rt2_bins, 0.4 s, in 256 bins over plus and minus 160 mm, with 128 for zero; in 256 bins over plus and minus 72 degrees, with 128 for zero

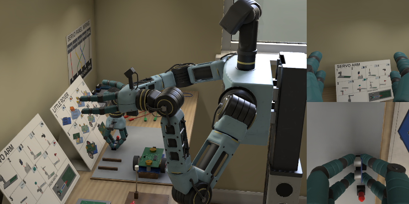R 577 -210 36, 3 1 -100, 100 3 3, 5, tips 19 -11 130, 19 11 130, -19 11 130, -19 -11 130. L 470 373 486, 98 -19 -7, -19 -98 3, 112, tips 19 66 131, 19 -66 131, -19 -66 131, -19 66 131. Base. Camera 81 1598 980, 17 -91 -37, -98 -18 0

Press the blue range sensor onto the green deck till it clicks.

0 131 129 129 128 140 128 255 128 128 128 128 128 128 128 128 128 128 128 128 128 129 128 128 128 128 0 128 128 128 128 128 128 128 128 128 128 128 128 128 128 128
